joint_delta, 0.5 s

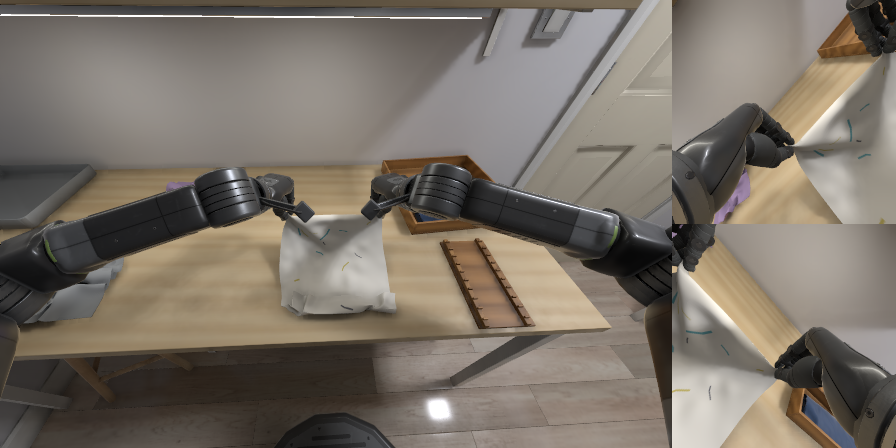R joints 92 46 -81 114 43 -67 57, 575 -132 114, 24 0 -97, 93 28 23, 0, tips 15 40 126, 21 53 126, 4 49 127, -12 47 122, -28 49 110. L joints 89 38 -77 114 38 -75 59, 572 86 123, 26 0 -96, -93 27 -25, 0, tips 14 -38 125, 23 -50 126, 3 -50 125, -12 -47 122, -28 -49 109. Torso joints 176. Base. Head -3 36. Camera 168 -5 498, 69 -4 -72, -5 -100 1

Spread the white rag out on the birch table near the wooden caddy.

R528531517582449470538500t501514495i499492497m500495497r500501499l500500500 L523513519577448455528500t502486495i498509497m500502499r500500500l500500500 B500500500 E500500
